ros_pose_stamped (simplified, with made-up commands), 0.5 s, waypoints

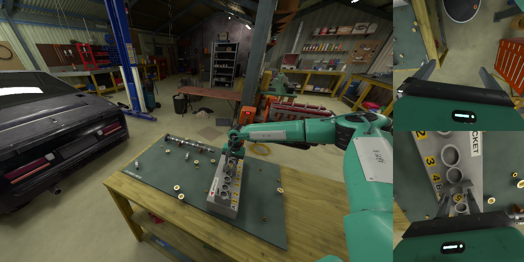R 598 -354 127, 0 0 -100, 60 80 0, 40. L 378 297 573, -1 0 -100, -57 82 0, 110. Base. Head -16 32. Camera 141 -24 674, 82 -23 -53, -27 -96 0
right_pose: {position: {x: 0.5981, y: -0.3540, z: 0.1269}, orientation: {x: -0.318, y: -0.948, z: 0.000, w: 0.000}}
right_gripper: {position: 0.0398}
left_pose: {position: {x: 0.3778, y: 0.2972, z: 0.5733}, orientation: {x: 0.296, y: -0.955, z: -0.001, w: 0.003}}
left_gripper: {position: 0.1100}
base: {forward: 0.0000, left: 0.0000, turn_left: 0.000}
head: {pan: -0.274, tilt: 0.551}

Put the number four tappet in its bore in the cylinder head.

right_pose: {position: {x: 0.6122, y: -0.3388, z: 0.1958}, orientation: {x: -0.318, y: -0.948, z: -0.001, w: 0.000}}
right_gripper: {position: 0.0458}
left_pose: {position: {x: 0.3774, y: 0.2971, z: 0.5734}, orientation: {x: 0.296, y: -0.955, z: -0.002, w: 0.003}}
